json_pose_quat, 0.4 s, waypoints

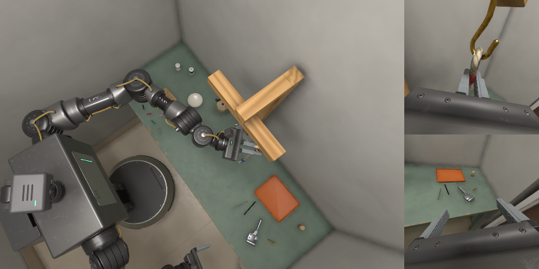R 324 -524 231, 81 -30 -50, -8 -91 41, 110. L 687 -227 529, 71 -70 -12, -70 -71 -1, 12. Base. Camera 454 -224 1410, 10 17 -98, 85 -53 0
{"right": {"position": [0.324, -0.524, 0.231], "rotation": [0.206, 0.863, 0.063, 0.457], "gripper": 0.110}, "left": {"position": [0.687, -0.227, 0.529], "rotation": [0.249, 0.691, -0.286, 0.616], "gripper": 0.012}, "base": [0.000, 0.000, 0.000]}

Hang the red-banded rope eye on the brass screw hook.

{"left": {"position": [0.687, -0.228, 0.528], "gripper": 0.035}}
